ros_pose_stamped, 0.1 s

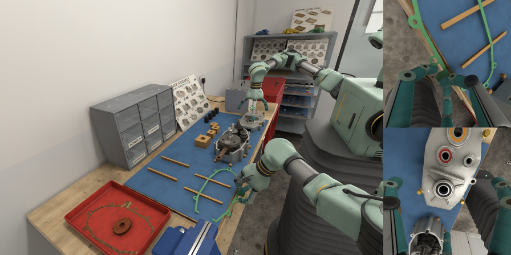R 446 -264 115, 0 0 -100, -89 46 0, 142, tips 0 -94 140, 81 47 139, -82 47 140. L 467 275 20, 44 -9 -89, 88 -17 45, 29, tips 0 -7 129, 26 -15 146, -26 -15 146. Base. Camera 461 789 567, 30 -83 -47, -95 -31 -6
right_pose: {position: {x: 0.4460, y: -0.2642, z: 0.1147}, orientation: {x: -0.521, y: 0.854, z: -0.001, w: 0.001}}
right_gripper: {position: 0.1421}
right_thumb: {thumb_x: 0.0000, thumb_y: -0.0940, thumb_z: 0.1396}
right_index: {index_x: 0.0810, index_y: 0.0468, index_z: 0.1393}
right_middle: {middle_x: -0.0816, middle_y: 0.0471, middle_z: 0.1396}
left_pose: {position: {x: 0.4671, y: 0.2752, z: 0.0198}, orientation: {x: 0.750, y: 0.619, z: 0.146, w: 0.180}}
left_gripper: {position: 0.0287}
left_thumb: {thumb_x: 0.0000, thumb_y: -0.0071, thumb_z: 0.1291}
left_index: {index_x: 0.0263, index_y: -0.0148, index_z: 0.1463}
left_middle: {middle_x: -0.0258, middle_y: -0.0149, middle_z: 0.1463}
base: {forward: 0.0000, left: 0.0000, turn_left: 0.000}

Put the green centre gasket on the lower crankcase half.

right_pose: {position: {x: 0.4459, y: -0.2641, z: 0.1147}, orientation: {x: -0.521, y: 0.854, z: -0.001, w: 0.001}}
right_thumb: {thumb_x: 0.0000, thumb_y: -0.0940, thumb_z: 0.1398}
right_index: {index_x: 0.0810, index_y: 0.0467, index_z: 0.1394}
right_middle: {middle_x: -0.0816, middle_y: 0.0469, middle_z: 0.1397}
left_pose: {position: {x: 0.4686, y: 0.2751, z: 0.0149}, orientation: {x: 0.750, y: 0.619, z: 0.146, w: 0.180}}
left_gripper: {position: 0.0292}
left_thumb: {thumb_x: 0.0000, thumb_y: -0.0074, thumb_z: 0.1289}
left_index: {index_x: 0.0263, index_y: -0.0149, index_z: 0.1464}
left_middle: {middle_x: -0.0257, middle_y: -0.0149, middle_z: 0.1464}
base: {forward: 0.0000, left: 0.0001, turn_left: 0.000}
